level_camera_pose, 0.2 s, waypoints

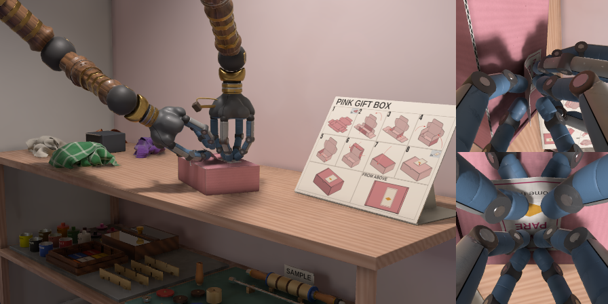R 13 280 1802, 0 100 0, 39 -1 92, 14, tips 0 -17 179, 16 0 179, -1 17 178, -17 0 178. L -63 260 1773, 79 52 32, 7 -60 79, 22, tips 0 21 179, 21 0 179, -1 -21 179, -21 0 179. Base. Camera 373, 0 15 99, 100 0 0
R503570700500600500539499592014t500500500i500500500m500500500r500500500 L484565693579552532507440579022t500500500i500500500m500500500r500500500 B500500500

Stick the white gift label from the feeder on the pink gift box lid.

R503572700500600500539500592023t500499500m499507503r492501504 L482564693579552533507440579022i501500500
